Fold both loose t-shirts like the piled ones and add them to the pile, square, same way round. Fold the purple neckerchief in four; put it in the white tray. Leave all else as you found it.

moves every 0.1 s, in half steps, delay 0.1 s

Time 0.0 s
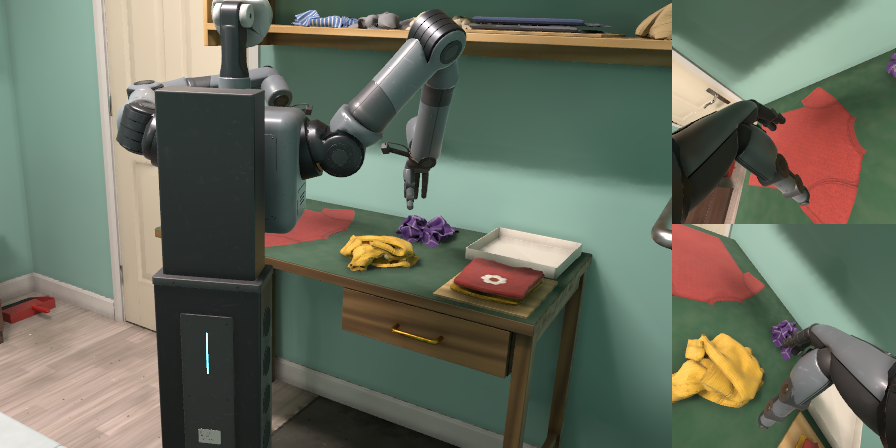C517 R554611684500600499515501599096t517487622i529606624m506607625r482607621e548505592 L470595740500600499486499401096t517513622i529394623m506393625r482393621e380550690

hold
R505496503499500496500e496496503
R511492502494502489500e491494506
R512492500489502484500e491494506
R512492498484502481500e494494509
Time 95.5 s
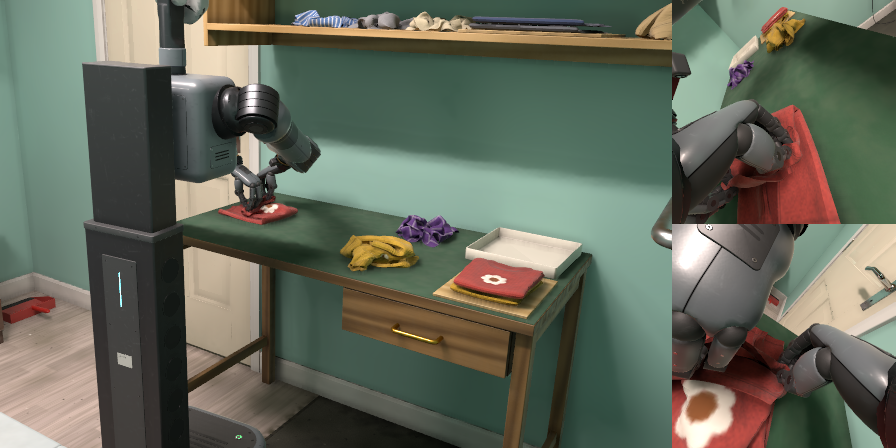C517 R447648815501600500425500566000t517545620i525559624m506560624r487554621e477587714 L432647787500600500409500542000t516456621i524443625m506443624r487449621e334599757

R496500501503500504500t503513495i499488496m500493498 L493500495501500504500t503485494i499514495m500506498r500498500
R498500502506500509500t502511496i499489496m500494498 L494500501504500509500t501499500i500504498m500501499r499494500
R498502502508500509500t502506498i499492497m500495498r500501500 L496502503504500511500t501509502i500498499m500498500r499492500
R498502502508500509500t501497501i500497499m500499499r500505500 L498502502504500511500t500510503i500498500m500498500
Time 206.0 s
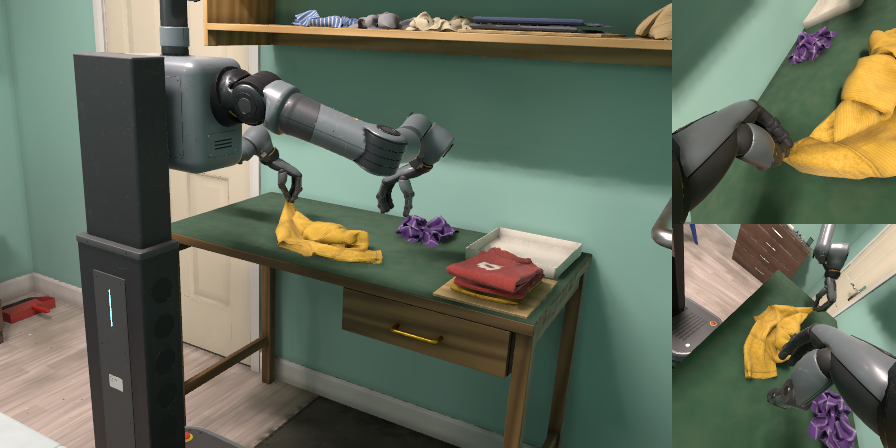C517 R545619687501600500422500562049t517514624i527580625m506580625r484580621e525561597 L470634769499600500407499462000t516452620i524445624m506444624r487449621e369541757

B539499498
R497496495500500500500 B527500500
B512500501
hold
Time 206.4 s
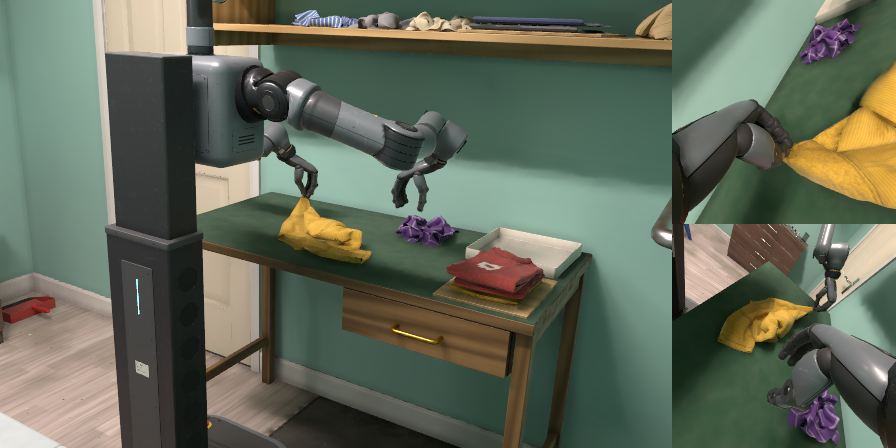C517 R556619701500600500422500562049t517514624i527580625m506580625r484580621e535561610 L481635783499600499407499463000t516452620i524445624m506444624r487449621e379541772

L493492493502500498500
hold
hold
hold
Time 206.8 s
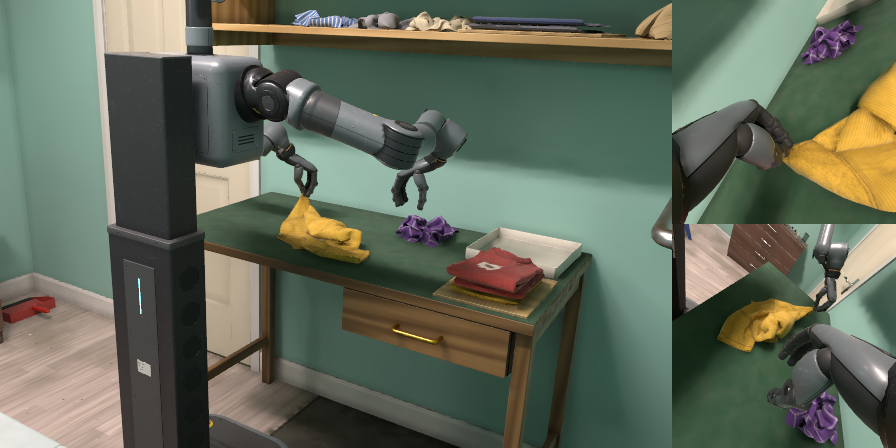C517 R555618700501600500422500562049t517514624i527580625m506580625r484580621e535561611 L480633782500600500407500463000t516452620i524445624m506444624r487450621e379541772

hold
hold
hold
hold
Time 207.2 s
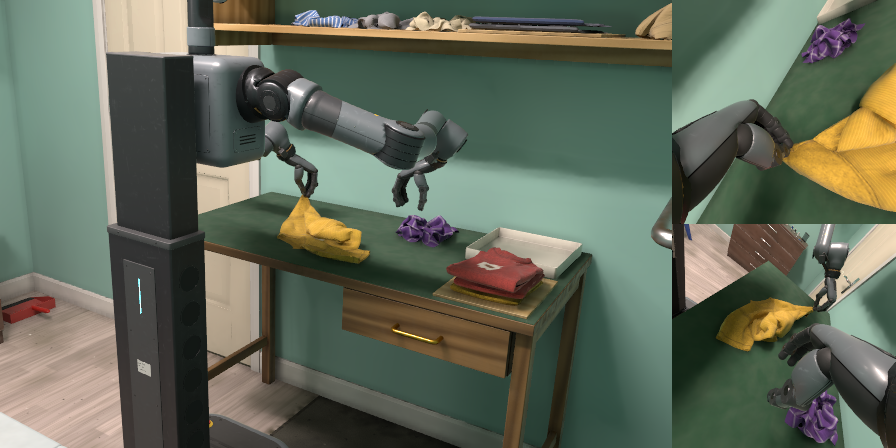C517 R555619701500600500422500562049t517514624i527580625m506580625r484580621e535561611 L480634783500600500407500463000t516452620i524445624m506444624r487449621e379541772

hold
L503506514500504500500
L503512524500508500500
L504512528500510500500
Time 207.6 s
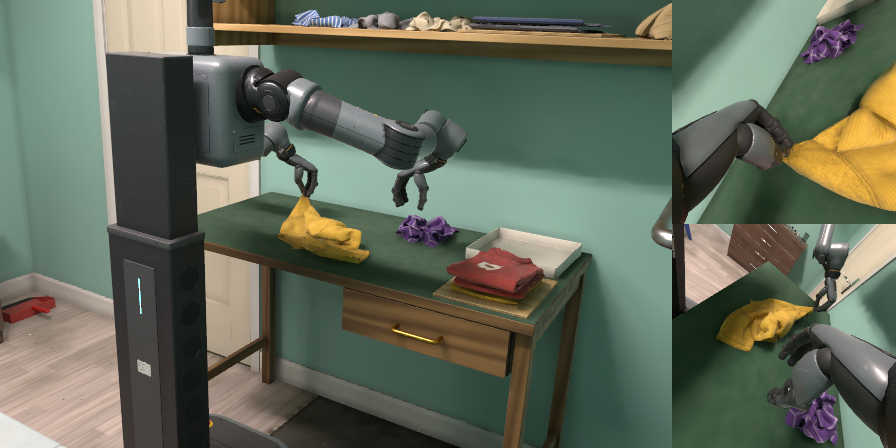C517 R555619701500600500422500562049t517514624i527580625m506580625r484580621e535561611 L481634784500600500407500464000t516452620i524445624m506444624r487449621e380541772

L504512528500510500500
L504514530500510500500
L506514529500510500500
L506514527500510500500
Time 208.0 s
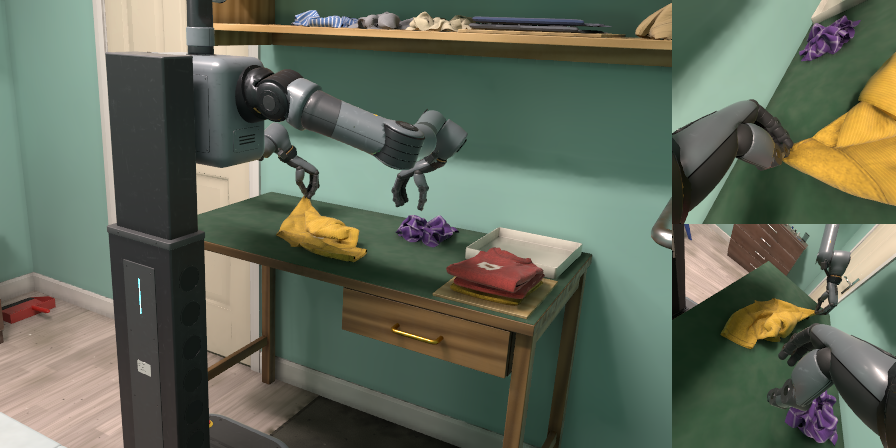C517 R555619701500600500422500562049t517514624i527580625m506580625r484580621e535561611 L482637790500600500404500471000t515452620i524445624m506444624r487449621e384539772

L504512528502508500500
L504512528502508500500
L505514525500508500500
L507516523500506500500
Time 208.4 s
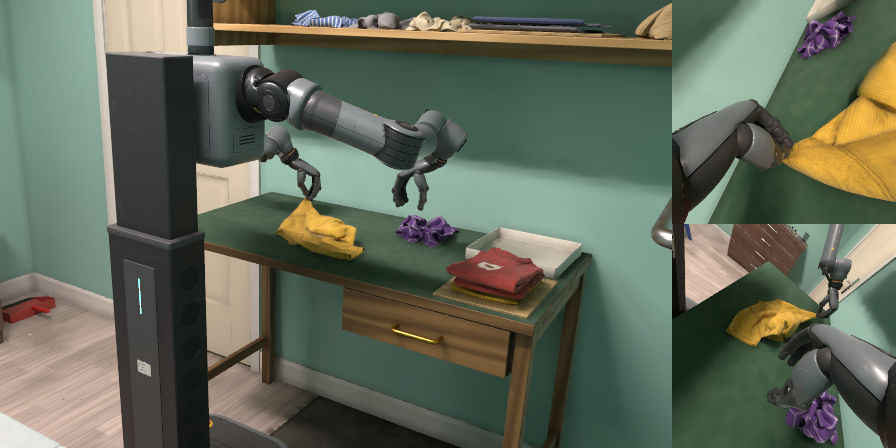C517 R555619701500600500422500562049t517514624i527580625m506580625r484580621e535561611 L483641796500600500403500477000t515452620i524445624m506444624r487449621e391537771

L505520515
L504524509
L504524509
L504524511
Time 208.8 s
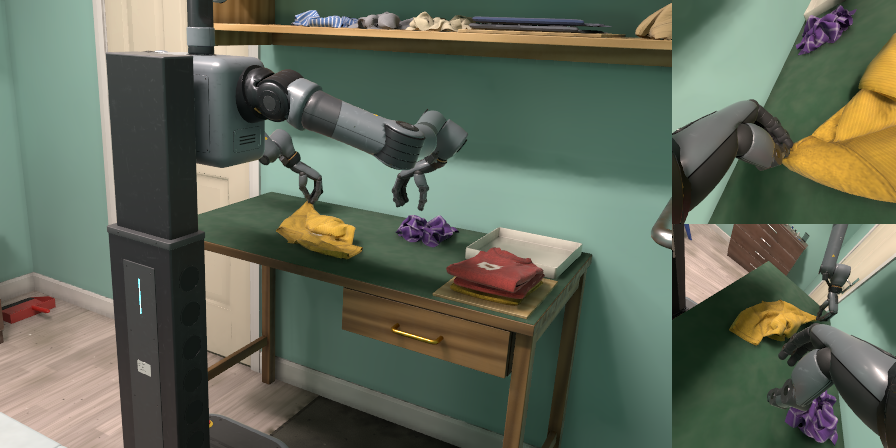C517 R555619700500600500422500562049t517514624i527580625m506580625r484580621e535561611 L484645800500600500402500480000t515452620i524445624m506444624r487449621e399537770

L506522509
L505514505
L500506502
hold
